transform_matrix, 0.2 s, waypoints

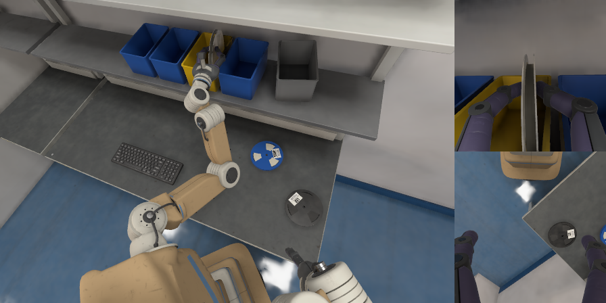R 347 6 492, 0 0 -100, 0 100 0, 126, tips 0 -74 146, 0 74 147. L 420 769 586, 56 83 0, 83 -56 -5, 7, tips 0 12 145, 0 -12 145. Camera 258 85 1105, 8 47 -88, 92 -38 -12
right matrix: -1.000 -0.001 -0.002 0.347 -0.001 1.000 -0.002 0.006 0.002 -0.002 -1.000 0.492; gripper: 0.126; thumb: 0.000 -0.074 0.146; index: 0.000 0.074 0.147
left matrix: 0.040 0.829 0.557 0.420 -0.029 -0.556 0.830 0.769 0.999 -0.050 0.002 0.586; gripper: 0.007; thumb: 0.000 0.012 0.145; index: 0.000 -0.012 0.145

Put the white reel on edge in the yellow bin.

right matrix: -1.000 -0.001 -0.001 0.347 -0.001 1.000 -0.001 0.006 0.001 -0.001 -1.000 0.492
left matrix: 0.040 0.829 0.557 0.420 -0.030 -0.557 0.830 0.768 0.999 -0.050 0.003 0.586; gripper: 0.000; thumb: 0.000 0.005 0.142; index: 0.000 0.000 0.140
